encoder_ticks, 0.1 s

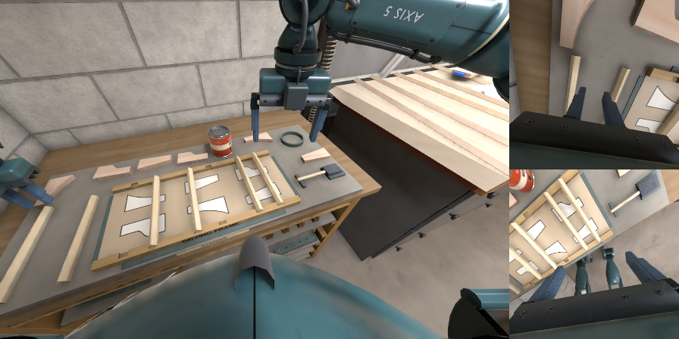R joints 111 26 -87 99 -70 99 -104, 411 -64 277, 0 0 -100, 0 -100 0, 110. L joints 74 93 -77 91 -89 86 18, 358 567 108, 1 0 -100, 34 -94 1, 31. Torso joints 355. Base. Head 0 46. Camera 110 0 484, 69 0 -72, 0 -100 0
3307,2341,1060,3176,1257,3169,861,110,2893,3101,1166,3082,1034,3030,2258,31,355,0,0,2048,2048,2571

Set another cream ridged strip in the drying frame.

3307,2341,1060,3176,1256,3169,860,110,2875,3118,1162,3019,1040,3010,2183,31,355,0,0,2048,2049,2570
